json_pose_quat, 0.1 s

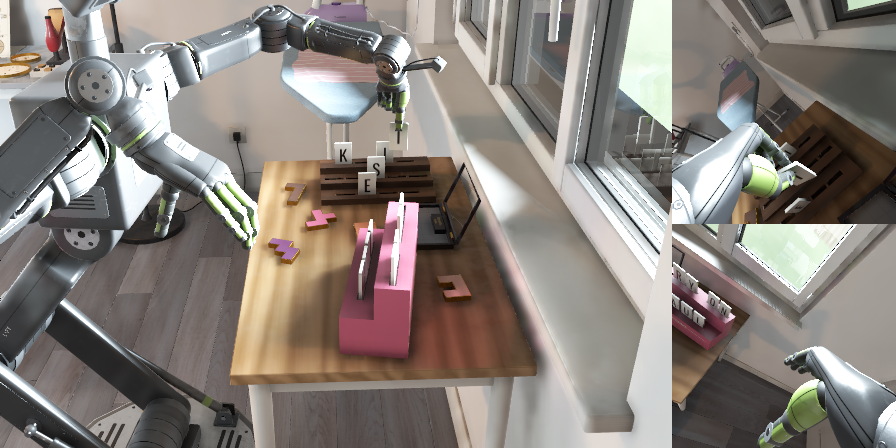R 317 -395 365, 0 0 -100, 100 0 0, 96, tips 15 -12 123, 21 106 124, 4 106 125, -13 107 122, -28 104 102. L 551 443 199, 1 0 -100, -2 -100 0, 0, tips 15 -36 124, 17 -53 126, 6 -44 71, -10 -40 63, -22 -39 57. Base. Camera 572 -1181 812, -10 87 -48, 99 10 -2
{"right": {"position": [0.317, -0.395, 0.365], "rotation": [0.001, -0.707, -0.707, 0.001], "gripper": 0.096, "thumb": [0.015, -0.012, 0.123], "index": [0.021, 0.106, 0.124], "middle": [0.004, 0.106, 0.125], "ring": [-0.013, 0.107, 0.122], "little": [-0.028, 0.104, 0.102]}, "left": {"position": [0.551, 0.443, 0.199], "rotation": [0.002, -1.000, 0.012, -0.004], "gripper": 0.000, "thumb": [0.015, -0.036, 0.124], "index": [0.017, -0.053, 0.126], "middle": [0.006, -0.044, 0.071], "ring": [-0.010, -0.040, 0.063], "little": [-0.022, -0.039, 0.057]}, "base": [0.000, 0.000, 0.000]}

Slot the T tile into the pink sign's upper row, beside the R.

{"left": {"position": [0.554, 0.384, 0.209], "rotation": [0.008, -0.987, 0.160, -0.004], "thumb": [0.015, -0.040, 0.123], "index": [0.016, -0.049, 0.124], "ring": [-0.010, -0.040, 0.064], "little": [-0.021, -0.039, 0.056]}}
